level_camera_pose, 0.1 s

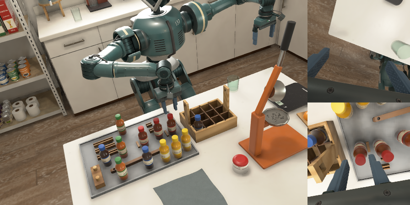R -47 794 970, 1 100 0, -93 0 -36, 39. L 479 721 1380, 0 100 0, -86 0 -51, 110. Base. Camera 1720, -9 61 79, 99 15 0
R488698493501600500407500464039 L620680595500600500414500449110 B500500500

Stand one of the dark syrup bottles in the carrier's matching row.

R487703497500600500407500464039
